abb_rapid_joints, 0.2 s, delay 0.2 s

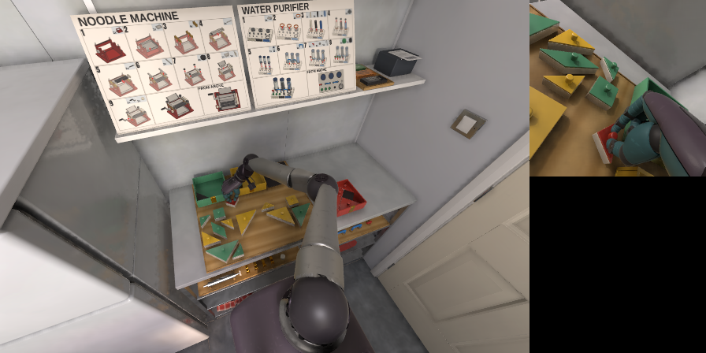R joints 34 98 75 59 -52 59 -77, 638 71 867, 0 0 -100, 4 100 0, 1, tips 15 34 124, 16 57 126, 7 43 71, -10 40 63, -21 39 57. Torso joints 811. Base. Camera 18 126 1696, 63 -23 -74, -34 -94 0
MoveAbsJ [34.0,98.2,75.3,59.5,-51.8,59.5,-77.1], vmax, fine, tool0;
g_MoveTo 1.1;
Set_thumb [15.0,33.9,124.3];
Set_index [16.2,57.0,125.5];
Set_middle [6.6,43.2,71.3];
Set_ring [-10.1,39.9,63.2];
Set_little [-21.4,39.1,57.2];
Set_torso [810.8];
Set_base [0.0,0.0,0.0];

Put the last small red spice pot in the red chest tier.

MoveAbsJ [34.1,97.7,75.4,59.9,-51.6,59.6,-76.7], vmax, fine, tool0;
g_MoveTo 0.1;
Set_thumb [15.7,38.6,123.0];
Set_index [16.9,51.3,123.7];
Set_middle [6.7,44.2,68.4];
Set_ring [-10.2,40.3,61.1];
Set_little [-21.5,40.1,55.4];
Set_base [-0.2,0.2,0.0];
